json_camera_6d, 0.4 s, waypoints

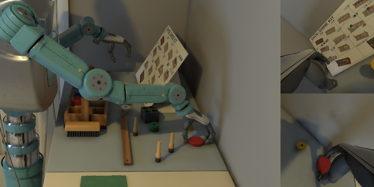R 207 171 1547, -5 91 42, 99 1 10, 61, tips 15 9 124, 23 85 125, 6 85 125. L -91 -173 1987, 22 84 50, -90 37 -22, 55, tips 16 -11 124, 24 -82 125, 6 -81 125. Base. Camera 800, 5 -91 -41
{"right": {"position": [0.207, 0.171, 1.547], "rotation": [-0.087, -0.420, 0.903, 0.995, 0.012, 0.102], "gripper": 0.061, "thumb": [0.015, 0.009, 0.124], "index": [0.023, 0.085, 0.125], "middle": [0.006, 0.085, 0.125]}, "left": {"position": [-0.091, -0.173, 1.987], "rotation": [0.369, 0.406, -0.836, -0.903, 0.370, -0.219], "gripper": 0.055, "thumb": [0.016, -0.011, 0.124], "index": [0.024, -0.082, 0.125], "middle": [0.006, -0.081, 0.125]}, "base": [0.000, 0.000, 0.000]}

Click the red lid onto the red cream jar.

{"right": {"position": [0.207, 0.171, 1.546], "rotation": [-0.089, -0.414, 0.906, 0.995, 0.013, 0.104], "gripper": 0.049, "thumb": [0.015, 0.016, 0.124], "index": [0.023, 0.078, 0.125], "middle": [0.006, 0.079, 0.125]}, "left": {"position": [-0.091, -0.173, 1.987], "rotation": [0.364, 0.403, -0.840, -0.903, 0.373, -0.212], "gripper": 0.055, "thumb": [0.015, -0.012, 0.124], "index": [0.024, -0.081, 0.125], "middle": [0.006, -0.081, 0.125]}, "base": [0.000, -0.001, 0.000]}
